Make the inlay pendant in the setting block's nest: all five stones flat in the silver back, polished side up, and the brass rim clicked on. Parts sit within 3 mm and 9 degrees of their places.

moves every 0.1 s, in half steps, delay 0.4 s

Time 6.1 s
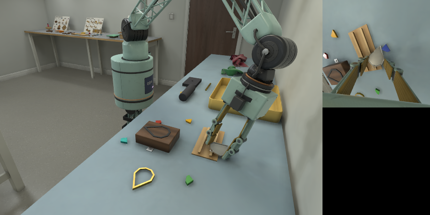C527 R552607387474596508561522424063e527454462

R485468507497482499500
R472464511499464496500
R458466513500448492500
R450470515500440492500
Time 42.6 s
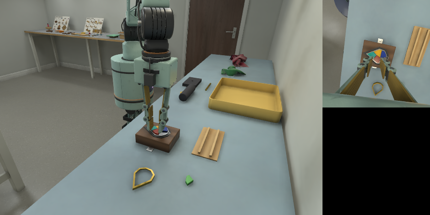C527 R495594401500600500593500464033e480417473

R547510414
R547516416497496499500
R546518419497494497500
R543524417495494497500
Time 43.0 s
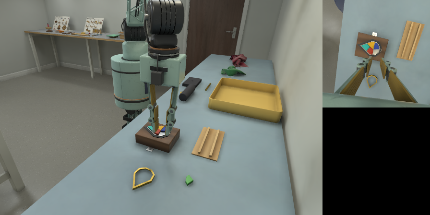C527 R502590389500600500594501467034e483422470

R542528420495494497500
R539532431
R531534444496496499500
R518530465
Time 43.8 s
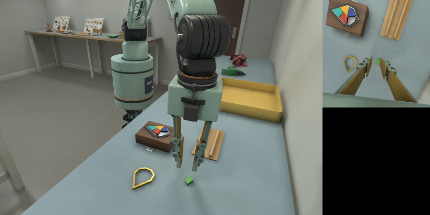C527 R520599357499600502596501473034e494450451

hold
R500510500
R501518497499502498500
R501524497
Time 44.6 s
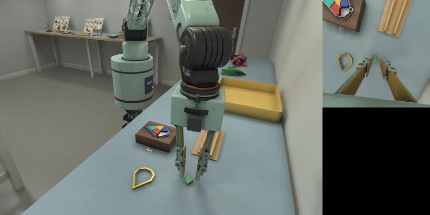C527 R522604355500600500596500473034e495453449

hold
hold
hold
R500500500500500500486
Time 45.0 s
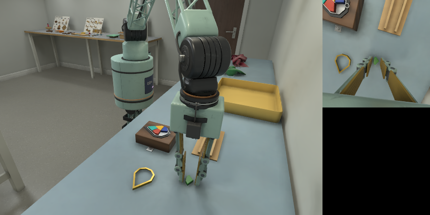C527 R522608354500600500596500473034e495456447

hold
hold
hold
hold
hold
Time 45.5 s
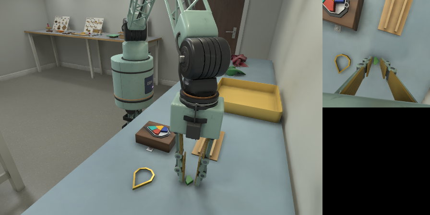C527 R522608354500600500596500473034e495456447

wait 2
R500488500
R499476503500496500500
R493466513500480500500
R489466524500462500500
R483470539500446500500
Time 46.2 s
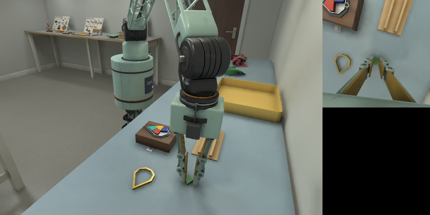C527 R522608354500600500596500473022e495456447

R481472546500434500500
R478478551501428502500
R477480549503428501500
R479482548503428501500
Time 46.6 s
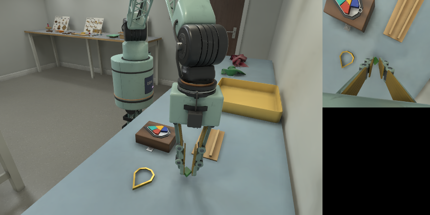C527 R520602358500600499600500492022e494450450

R477484549503428503500
R477486549503428503500
R477488549503428501500
R477490549503428501500
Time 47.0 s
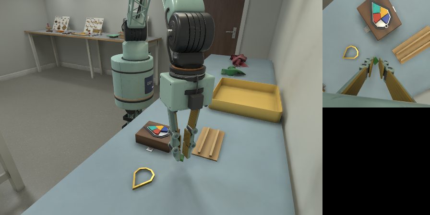C527 R515597369501600499590500544022e491439457

R480490550503428501500
R479492548503428503500
R477494549503430503500
R479496548503428501500
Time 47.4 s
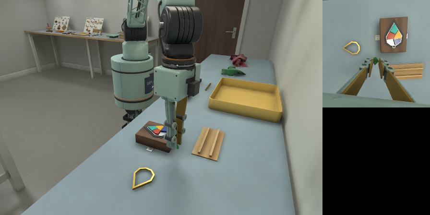C527 R510594379500600498553501585022e488430463

R477498549504430501500
R480502544503436501500
R484508536503446501500
R491512524503464501500
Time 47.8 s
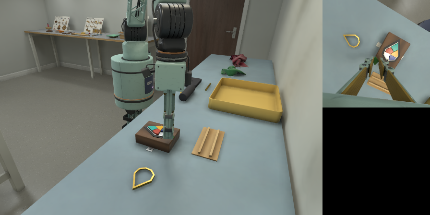C527 R506593390500600498502502600022e486423469

R494512514503480501500
R498508507503490501500
hold
hold
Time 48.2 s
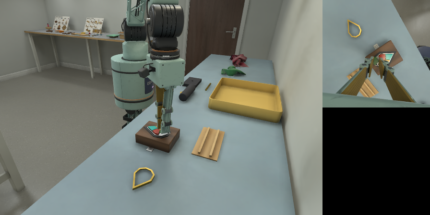C527 R502594398500600499458501591022e484419473

R502504499
R503508501
R503510501
R501508502
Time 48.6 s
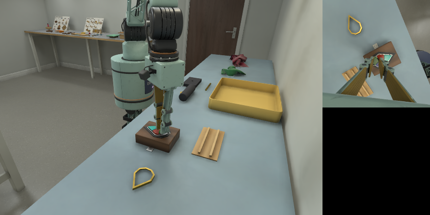C527 R501595400500600500452500588022e484419473

R497504503
R495502506
R497500505
hold
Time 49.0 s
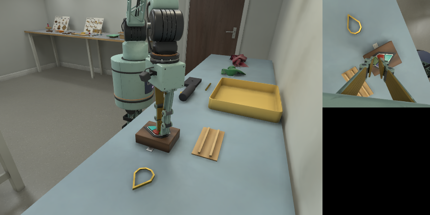C527 R502596400500600500452500588022e484420472

hold
hold
R500500500
R498500501
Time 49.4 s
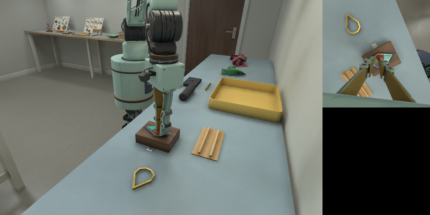C527 R501597401500600500452500588022e484420472

hold
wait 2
R500500500500500500503
hold
hold
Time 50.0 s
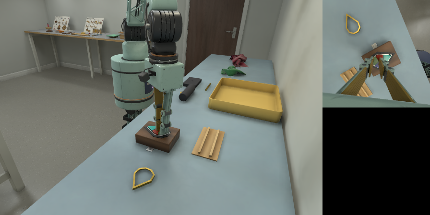C527 R501597401500600500452500588022e484420472

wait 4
R500488500500500500540
R499476496500500500540
R493470479500494500540
R486476454500488500540
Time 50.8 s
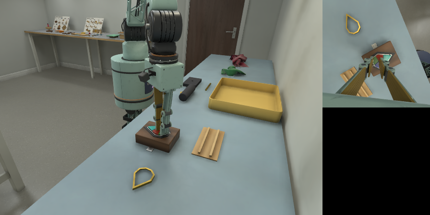C527 R501597401500600500452500588025e484420472

R476488430500480500540
R469500413500476500500
R468512405500474500500
R468520405500474500500
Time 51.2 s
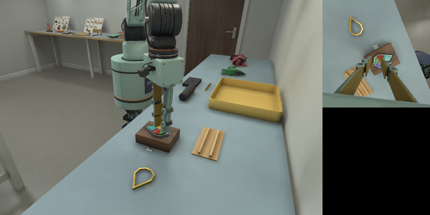C527 R500592398500600500450500586046e483418473

R469526407498474501500
R470530411496474499500
R474536422496478499500
R479538438494484500500
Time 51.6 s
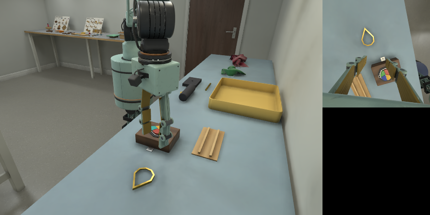C527 R494592379500600501435499576079e479426465

R488534462494490500500
R495524483
R498512494496498501500
R499508498
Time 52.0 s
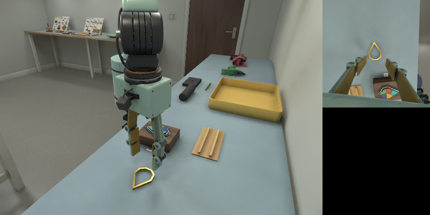C527 R488598361500600502423499563079e475440453

hold
hold
R501508502498500501496
R501516502
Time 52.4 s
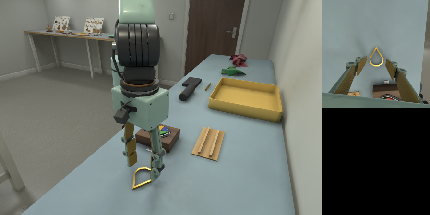C527 R487603357500600501420499560079e475446449

R502522499
R502522499
R500518500
R500512500
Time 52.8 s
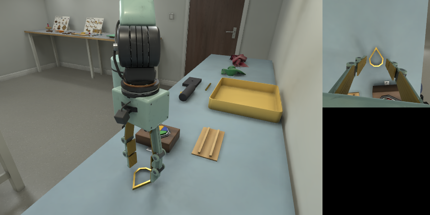C527 R487604358500600500420500560078e475446449

R500508500
hold
hold
hold
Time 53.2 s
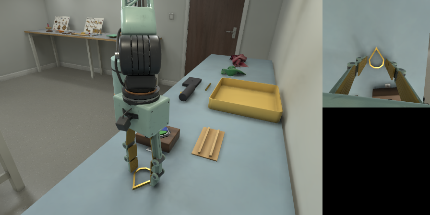C527 R487608358500600500420500560075e475448448

R500500500500500500485
hold
hold
hold
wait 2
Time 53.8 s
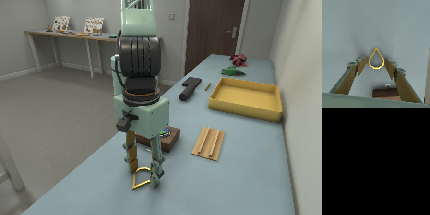C527 R487609358500600500420500560075e475449447

R500500500500500500496
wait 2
R500488500
R501474504500502500500
R504458520500516500500
R509450537500534500500
R516450558500552500500
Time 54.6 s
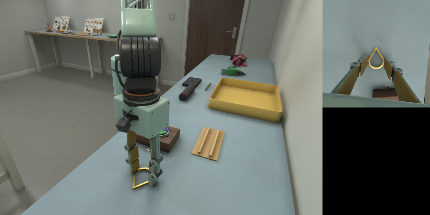C527 R487609358500600500420500560063e475449447

R520456571502566499500
R521466579504572499500
R521472581506574498500
R521480579506574498500
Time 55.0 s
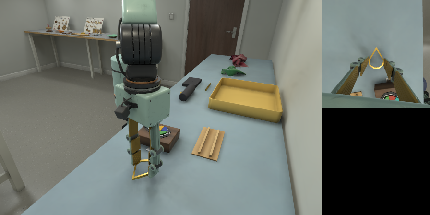C527 R488602362500600499429501570063e475441452

R521486579506574500500
R522490579504572501500
R522496577504572499500
R518504570504564499500
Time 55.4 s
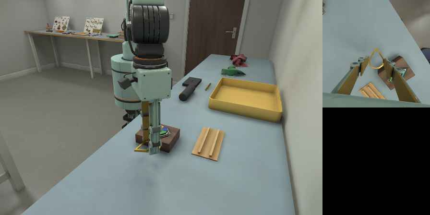C527 R492594378500600497474503596063e478427464

R516512558504554499500
R512520538504534499500
R504520520504518499500
R500514508
